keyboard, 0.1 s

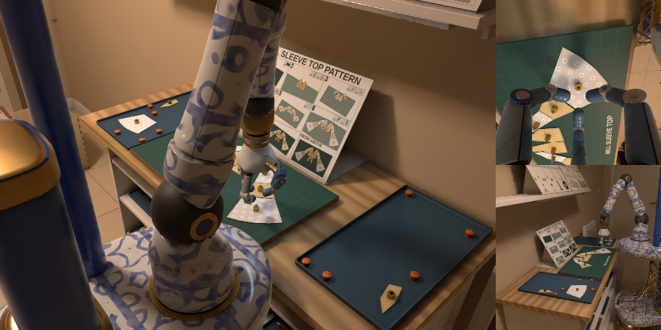R 22 627 819, 1 100 1, -100 1 -6, 27, tips 0 -21 133, 18 10 133, -19 11 132. Base. Camera 693, 0 55 83, 100 0 0

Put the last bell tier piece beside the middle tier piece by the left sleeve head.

> x1
